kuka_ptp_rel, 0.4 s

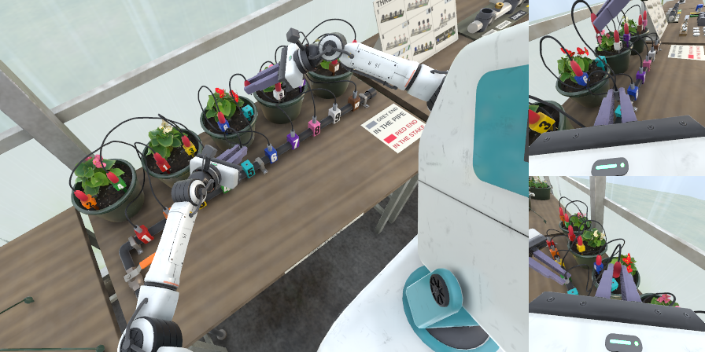R joints 82 43 -70 67 -74 44 -34, 738 -192 257, 65 60 -47, 70 -72 5, 17. L joints 70 24 -73 76 -90 34 -26, 649 -64 147, 43 -77 -47, -88 -46 -4, 13. Torso joints 378. Base. Camera 133 165 813, 49 -28 -83, -63 -77 -12

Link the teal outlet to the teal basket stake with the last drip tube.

R: PTP_REL {A1 -8.42, A2 -0.59, A3 2.06, A4 1.99, A5 1.59, A6 -11.82, A7 -1.76}
R: GRIP(0.3)
L: PTP_REL {A1 -9.41, A2 -0.87, A3 3.19, A4 -1.77, A5 4.31, A6 -8.95, A7 -9.68}
L: GRIP(0.1)
